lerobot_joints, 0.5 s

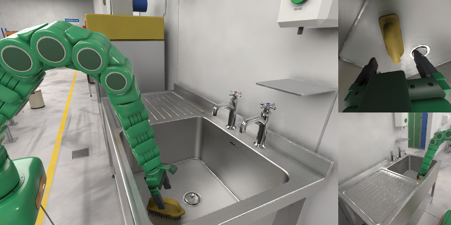R joints 2 14 10 31 -114 7 -51, 612 -103 104, 27 -19 -95, 57 82 0, 94. Camera 406 -640 704, 36 85 -37, 92 -39 0
{"j1.pos": 2.2, "j2.pos": 14.2, "j3.pos": 9.8, "j4.pos": 31.4, "j5.pos": -114.1, "j6.pos": 7.2, "j7.pos": -50.9, "grip.pos": 100}

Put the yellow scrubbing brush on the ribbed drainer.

{"j1.pos": 1.8, "j2.pos": 16.2, "j3.pos": 10.1, "j4.pos": 29.9, "j5.pos": -115.2, "j6.pos": 6.8, "j7.pos": -50.3, "grip.pos": 100}
